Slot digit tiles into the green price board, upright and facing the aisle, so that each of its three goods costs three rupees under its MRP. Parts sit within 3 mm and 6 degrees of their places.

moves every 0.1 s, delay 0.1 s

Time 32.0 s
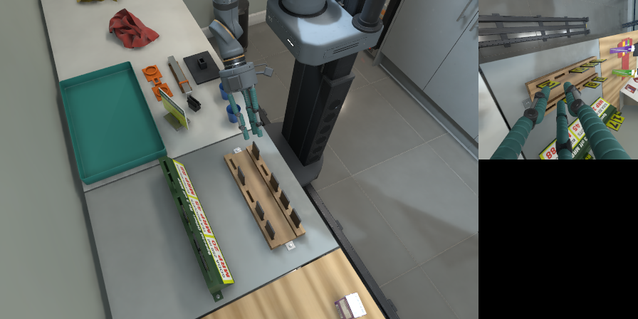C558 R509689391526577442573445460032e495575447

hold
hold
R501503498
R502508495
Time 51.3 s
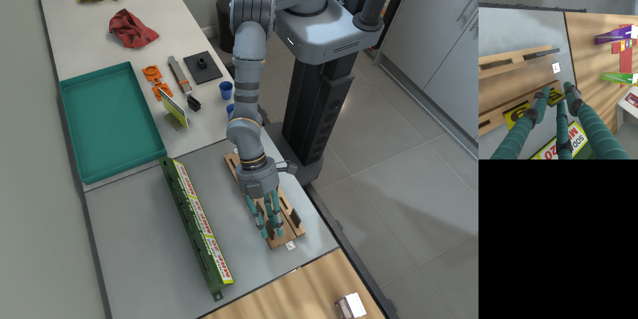C558 R520702320525580445574448458032e506597397

R501499499500500500468
R500500500
hold
hold
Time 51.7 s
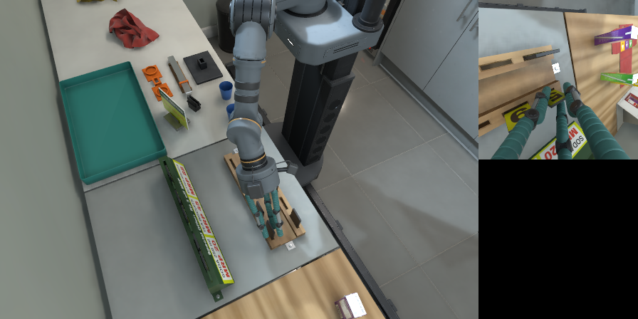C558 R520702320525580445574448458022e506597397

hold
hold
hold
hold
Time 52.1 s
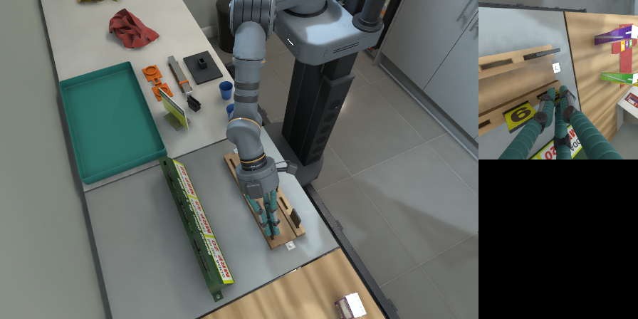C558 R520702320525580445574448458010e506597397

R501499500
R500494500
R500486501
R499474501
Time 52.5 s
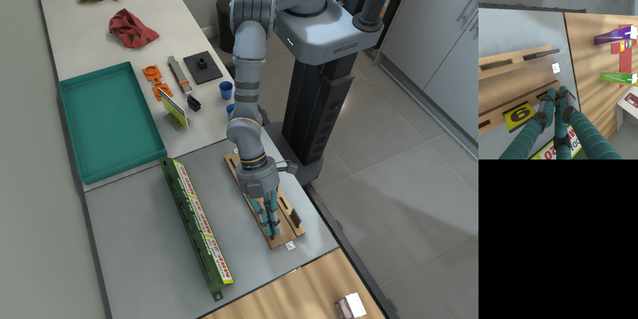C558 R520700320525580445574448458010e506594397

R498464502
R490458508
R479460515
R467471523
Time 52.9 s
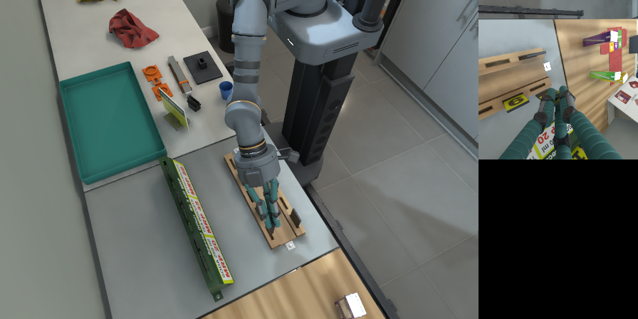C558 R517684322525580445574448458010e504580402

R459485529
R455494532
R455498532
R456499532
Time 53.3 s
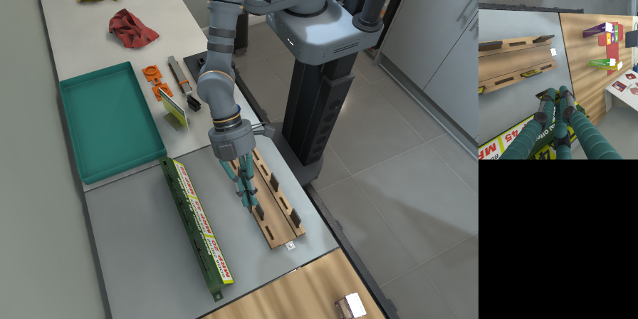C558 R497678336525580445574448458010e492575413

R456499532
R456499532
R455499531
R456499531
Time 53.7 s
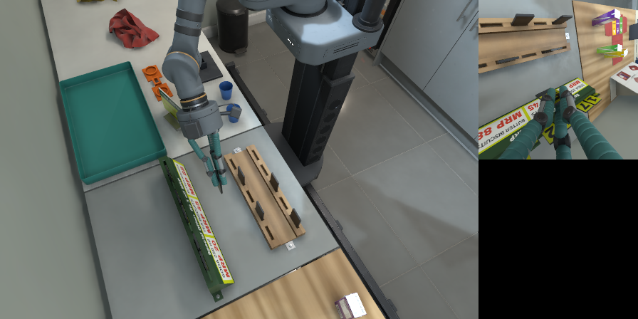C558 R480677348525580445574448458010e480574423

R456500531
R456500531
R456500530
R457504521
